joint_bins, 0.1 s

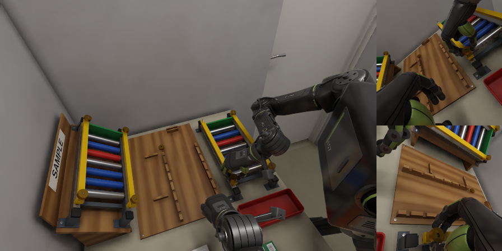R joints 47 22 -76 133 18 -111 80, 338 -19 97, -2 0 -100, 100 8 -2, 19, tips 13 31 124, 24 64 125, 5 65 125, -10 43 56, -22 42 51. L joints 65 71 -74 136 72 -53 11, 352 164 150, 0 -1 -100, -58 81 -1, 35, tips 15 -22 124, 24 -72 125, 6 -72 125, -10 -40 66, -21 -39 59. Torso joints 463. Base. Camera 329 420 782, 26 -67 -70, -95 -31 -6

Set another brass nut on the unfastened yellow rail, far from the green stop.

128 128 128 128 128 128 128 13 125 116 132 129 135 130 127 134 131 128 128 128 128 128 128 128 128 128 128 128 128 128 92 128 128 128 128 128 128 128 128 128 128 128 128 128 128 128 128 128 128 128
